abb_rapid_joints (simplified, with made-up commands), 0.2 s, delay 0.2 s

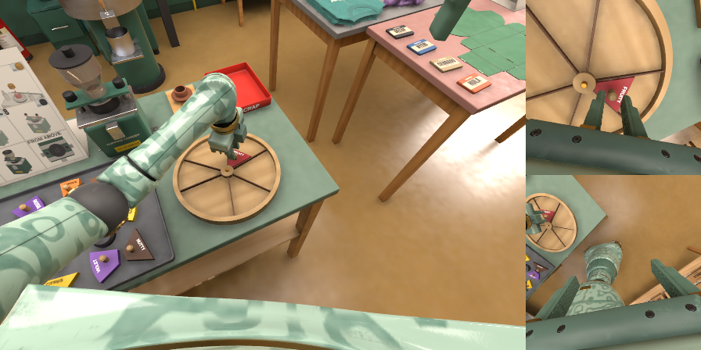R joints 135 46 -92 110 -103 132 -160, 362 -197 1285, 0 0 -100, 0 -100 0, 110. L joints 44 12 -41 81 71 -120 -24, 523 117 865, 12 -3 -99, 97 -21 13, 25. Torso joints 375. Base. Camera 122 5 1397, 53 4 -85, 8 -100 0
T_ROB_R: MoveAbsJ [134.5,45.6,-91.9,109.9,-102.7,131.9,-159.8], v10, fine, tool0;
T_ROB_R: g_MoveTo 110.0;
T_ROB_L: MoveAbsJ [43.7,12.0,-40.9,81.1,70.9,-119.8,-23.9], v10, fine, tool0;
T_ROB_L: g_MoveTo 24.8;
Set_torso [374.6];
Set_base [0.0,0.0,0.0];

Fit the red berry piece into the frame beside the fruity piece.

T_ROB_R: MoveAbsJ [134.5,45.5,-91.8,110.0,-102.6,131.9,-159.7], v10, fine, tool0;
T_ROB_L: MoveAbsJ [39.8,18.2,-38.2,92.0,77.9,-126.9,-16.8], v300, fine, tool0;
T_ROB_L: g_MoveTo 27.8;
Set_base [0.1,-0.2,0.0];
